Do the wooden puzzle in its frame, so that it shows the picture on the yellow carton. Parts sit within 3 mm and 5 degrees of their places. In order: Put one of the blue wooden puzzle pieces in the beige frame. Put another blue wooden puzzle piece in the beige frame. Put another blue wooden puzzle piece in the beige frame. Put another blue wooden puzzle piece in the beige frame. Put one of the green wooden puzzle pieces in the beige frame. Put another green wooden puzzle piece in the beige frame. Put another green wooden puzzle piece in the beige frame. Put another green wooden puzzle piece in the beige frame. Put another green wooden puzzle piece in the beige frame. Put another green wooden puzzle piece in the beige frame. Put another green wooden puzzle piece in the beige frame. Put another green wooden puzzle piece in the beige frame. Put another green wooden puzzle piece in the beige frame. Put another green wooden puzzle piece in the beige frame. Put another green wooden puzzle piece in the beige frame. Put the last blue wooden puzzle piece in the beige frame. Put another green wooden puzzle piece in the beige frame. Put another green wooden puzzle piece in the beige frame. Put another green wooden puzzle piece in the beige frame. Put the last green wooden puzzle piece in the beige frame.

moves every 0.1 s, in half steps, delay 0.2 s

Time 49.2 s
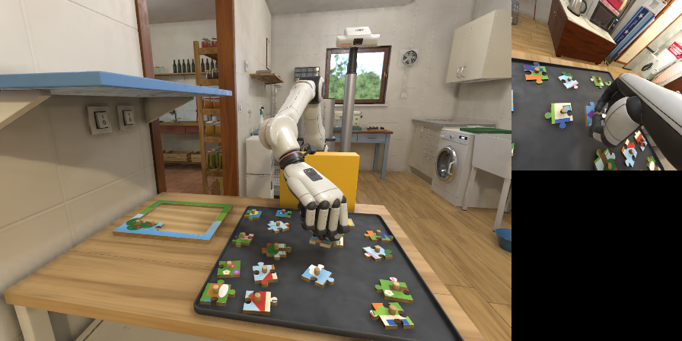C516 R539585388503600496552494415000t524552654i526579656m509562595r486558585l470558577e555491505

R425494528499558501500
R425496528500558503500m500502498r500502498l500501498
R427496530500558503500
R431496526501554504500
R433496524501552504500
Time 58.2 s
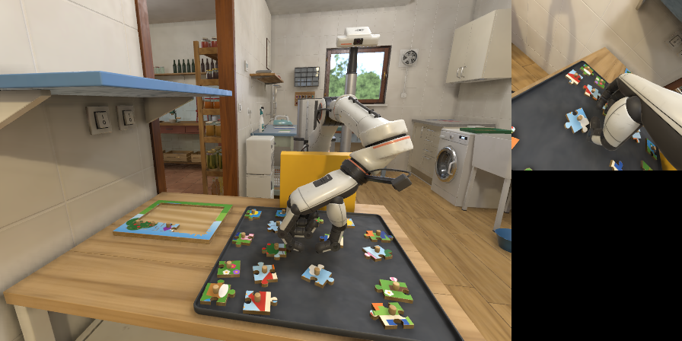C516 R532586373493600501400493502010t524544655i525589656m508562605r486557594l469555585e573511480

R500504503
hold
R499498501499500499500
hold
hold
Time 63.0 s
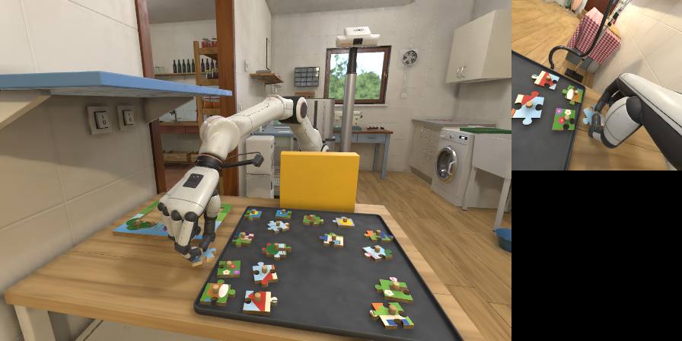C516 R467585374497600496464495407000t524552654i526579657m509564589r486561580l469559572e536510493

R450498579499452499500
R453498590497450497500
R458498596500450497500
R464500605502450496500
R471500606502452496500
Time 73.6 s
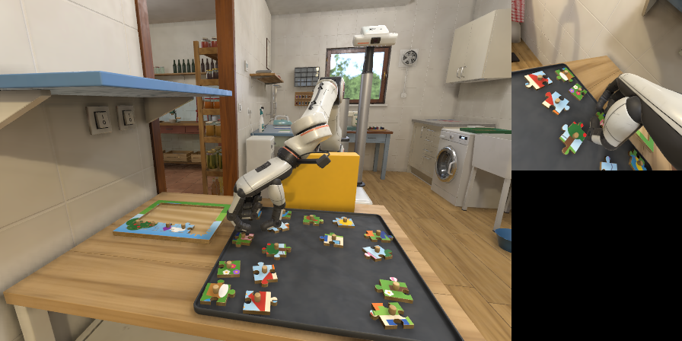C516 R502583394494600498401494486009t525545655i525589657m509562605r486557594l470556584e573493499

R552508509504558499500
R544512509501548499500
R532514508501536499500
R518520505503522497500
R508524503503510497500
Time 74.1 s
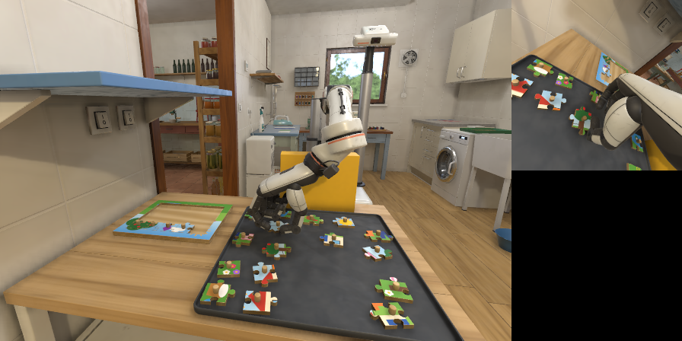C516 R514585396494600501407494536009t525545655i525589657m509562605r486557594l470556584e577501488

R503516503
hold
R500498503500500500500
hold
hold
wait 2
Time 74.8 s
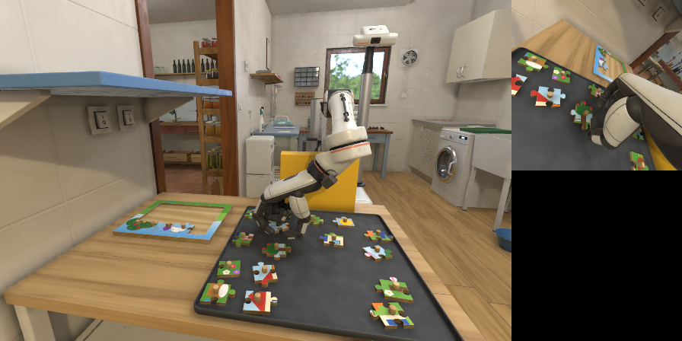C516 R516589397495600503410494543009t525545655i525589657m509562605r486557594l470556584e577504484

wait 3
R496512490t500505500i500495500
R489524480
R488528478i501494500
R491518487t500503500i501494500
R495508494i501494500
R499500499t500503500i501494500
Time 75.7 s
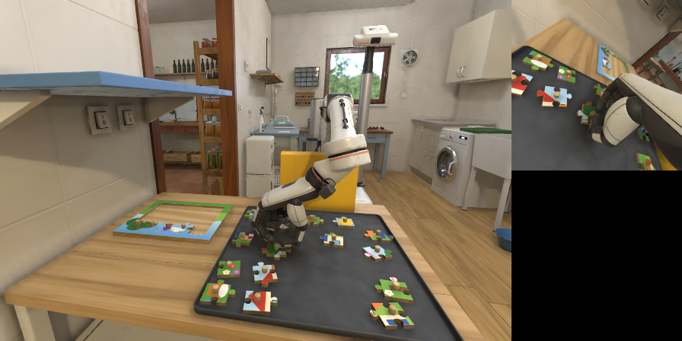C516 R515594393495600503410494543002t525549655i525584657m509562605r486557594l470556584e575509480

Rt500500499i500498499
Rt500503498i500496497m500500497r499500497l501500498
Rt501506496i501494495m500499495r500500496l501501496
Rr500500496
Rt501508497i501493497m500500495r500500496l501501496
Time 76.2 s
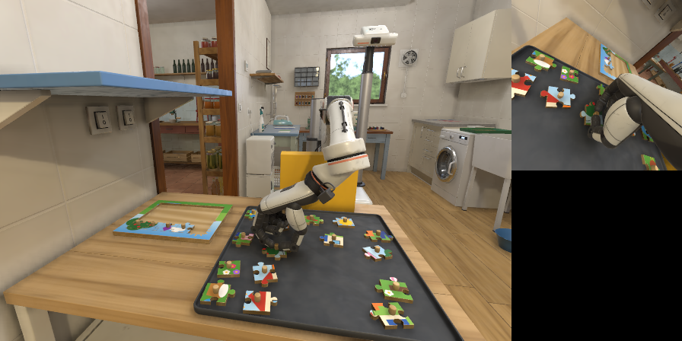C516 R514595392495600503410494543000t524550655i526579657m509562605r486557593l470556584e575510479

Rt501507498m500500495r500500496l501501497
Rm500500496r500501496l500501497
R499496501m500500496r500501496l500501497
Rm500500496r500501496l500501497
Rm500500496r499501496l500501497
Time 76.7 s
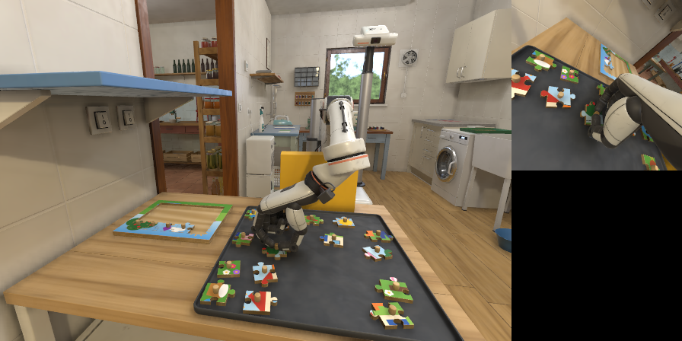C516 R514595392495600503410494543000t525551654i526579657m509561596r486557586l470557578e575510479

Rm500501497r499501497l500501497
hold
R500486503m500502498r500502498
R500466503
R481452506500494500500
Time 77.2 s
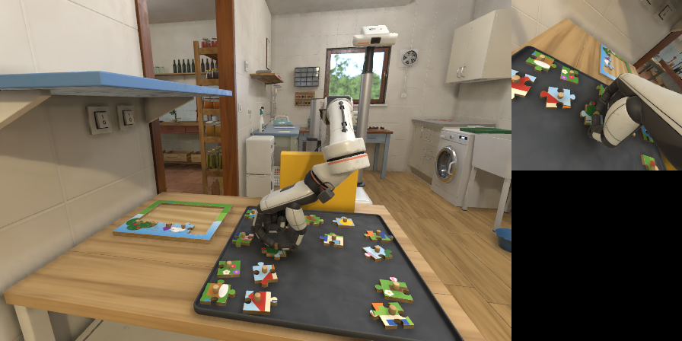C516 R514595392495600503410494543000t525551654i526579657m509562591r486559581l469559573e575510479

R446456515500480500500
R417470522500470500500
R403482525500464500500
R397492522500462500500
R396494520499464501500
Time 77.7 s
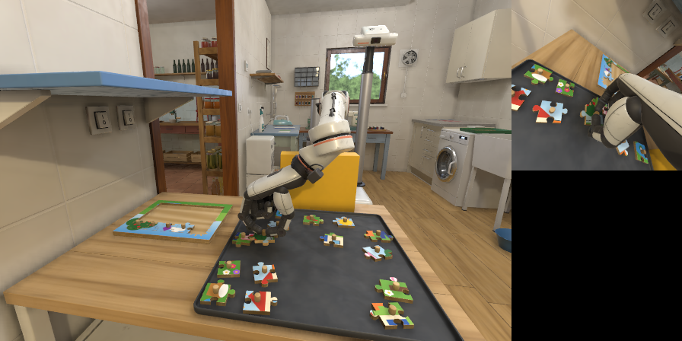C516 R503585395495600502405494531000t525551654i526579657m509563589r486560580l469559573e572505485

R397494519497464503500
R397494519496462501500
R396494520496462501500
R396492520497462503500
R397494522497462503500
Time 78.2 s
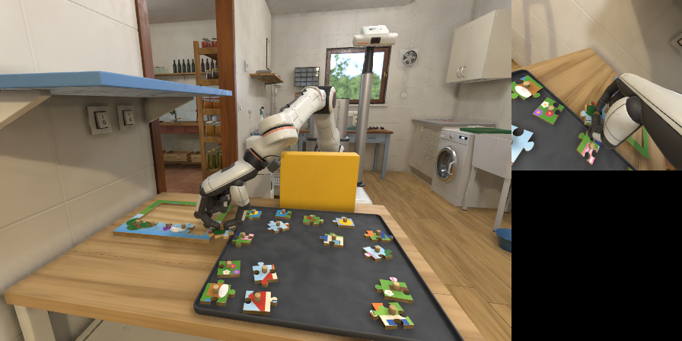C516 R475584399495600501400495495000t525551654i526579657m509563589r486560580l469559573e562501493

R396494526497462503500
R398494532496462501500
R401496537496462501500
R405498545497462503500
R410498553497462503500
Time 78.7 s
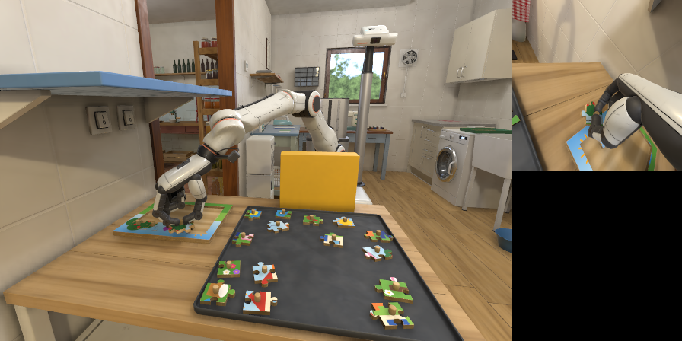C516 R447583405496600499408496460000t525551654i526579657m509563589r486560580l469559573e548505499

R416498562496464501500
R424502571496464501500
R433504578497466500500
R442504587497468500500
R453508585497472500500
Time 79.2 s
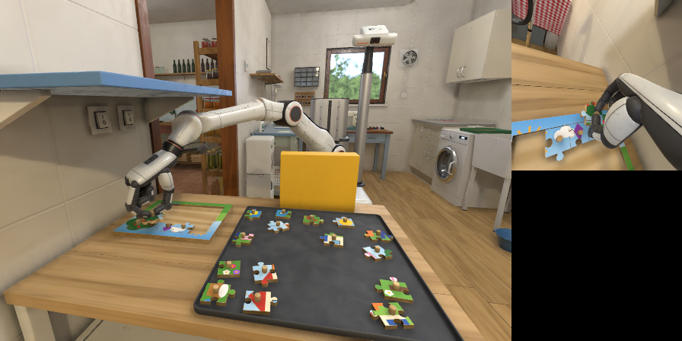C516 R423583419496600497428495431000t525551654i526579657m509563589r486560580l469559573e532514506

R471512571497478500500
R483518552499486499500
R493522525500494500500
R500524508500498500500
R501520501
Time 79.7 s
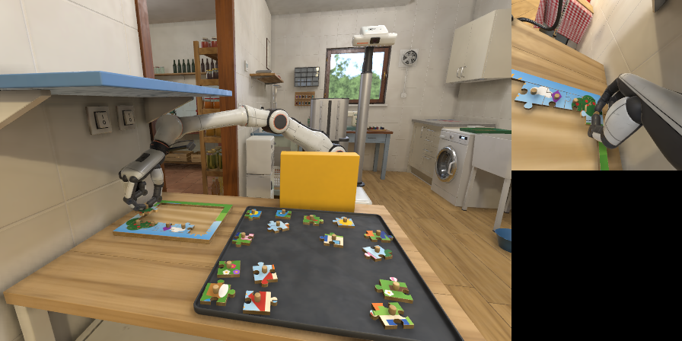C516 R412587439497600495446494416000t525551654i526579657m509563589r486560580l469559573e522522515

R501510501
hold
R501498501
hold
hold
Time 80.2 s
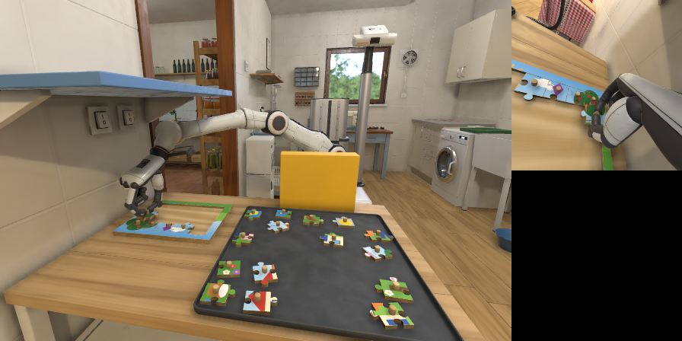C516 R411591439497600495447494416000t525551654i526579657m509563589r486560580l469559573e521523515

hold
hold
R504496502
hold
R504496502
hold
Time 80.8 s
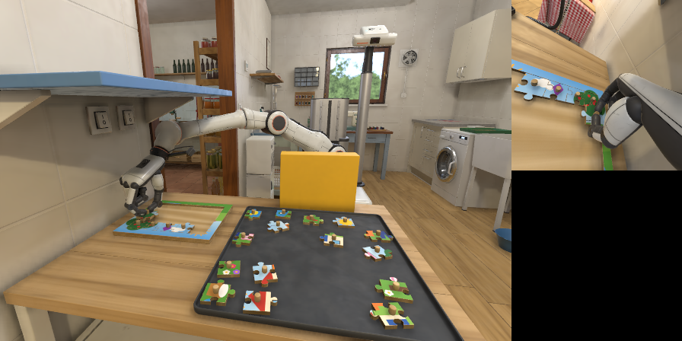C516 R411591439497600495447494416000t525551654i526579657m509563589r486560580l469559573e521523515

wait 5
R503498500
R503502500
R503506500
R501506501
R501506501
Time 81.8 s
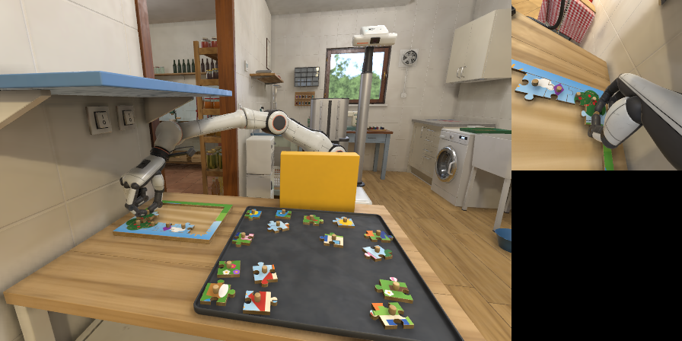C516 R412592439497600495447494416000t525551654i526579657m509563589r486560580l469559573e521522515

R501506501
R503506503
R501496501
hold
hold
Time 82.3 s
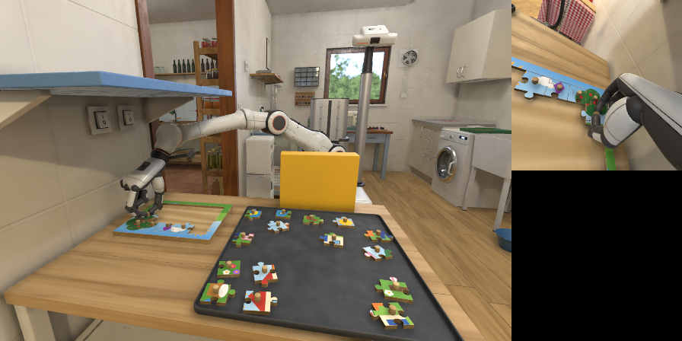C516 R411594439497600495447494416000t525551655i526578656m509563589r486560580l469559573e521523515

hold
hold
hold
R503498500500498500500
hold
R501498501500498500500
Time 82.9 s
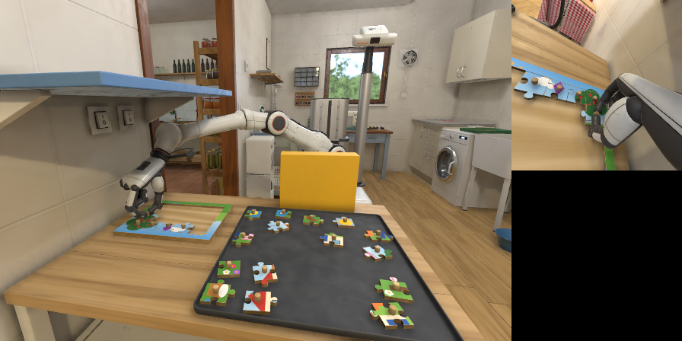C516 R411593439497600495447494416000t525551655i526578656m509563589r486560580l469559573e521523515

hold
hold
hold
R501490501
R501486501
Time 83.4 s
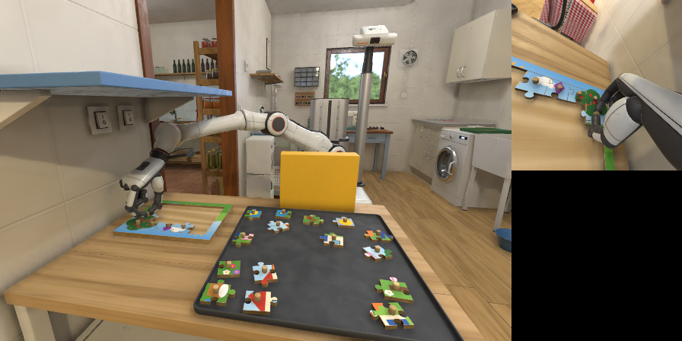C516 R411593439497600495448494415000t525551655i526578656m509563589r486560580l469559573e521524515

R501488501
hold
hold
R504496502
hold
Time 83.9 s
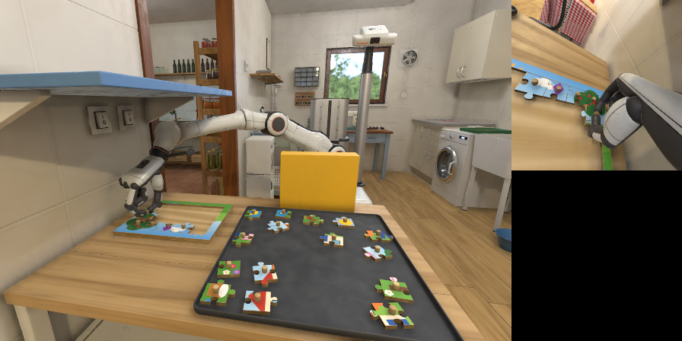C516 R411592439497600495448494415000t525551655i526579656m509563589r486560580l469559573e521524515

hold
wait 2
Rt501508496i501494497r499501499
hold
hold
R501498501501502499500
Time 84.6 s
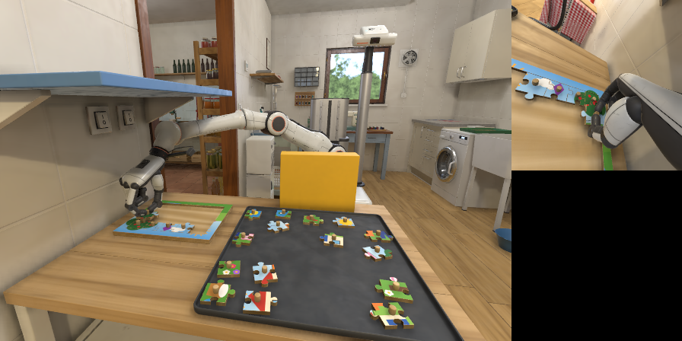C516 R411592439497600495448494415000t525551654i526579656m509563589r486560580l469559573e521523515

R501498501504504499500
R503498503506504497500
hold
hold
R503504500
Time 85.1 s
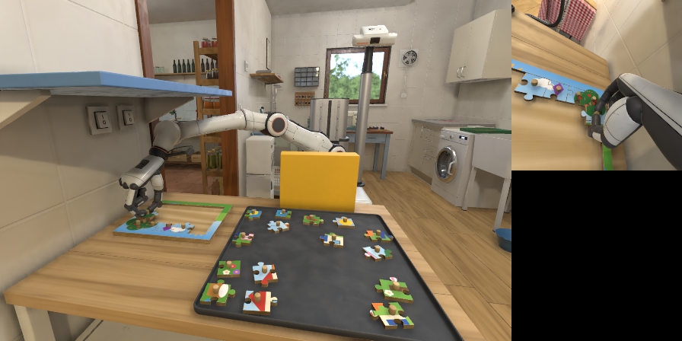C516 R411592440498600498446497416000t525552654i526579656m509563589r485561580l469559573e520525515

R503508500
R503508500
R503504500
R501504501
R501504501
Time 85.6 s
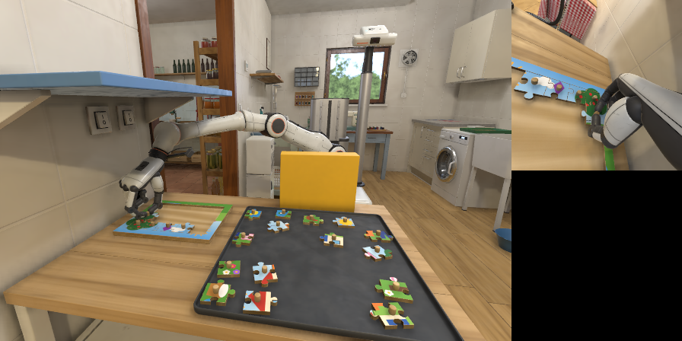C516 R411594440499600498446498416000t525552654i526579656m509563589r485561580l469559573e520525514

R503504503
R503502503
R501502501
R501504501
R501496501
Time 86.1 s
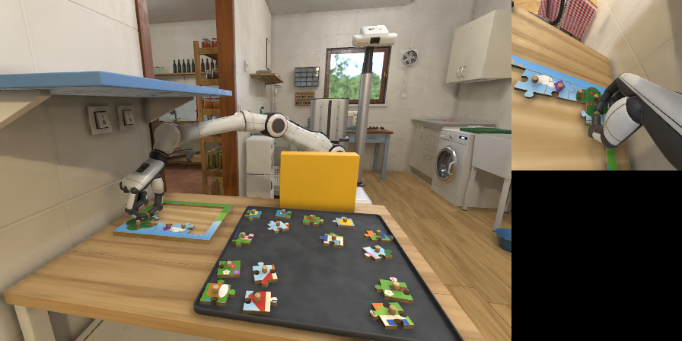C516 R411595440499600498446498416000t525551654i526579656m509563589r485561580l469559573e520525514

hold
R503498500
hold
hold
hold
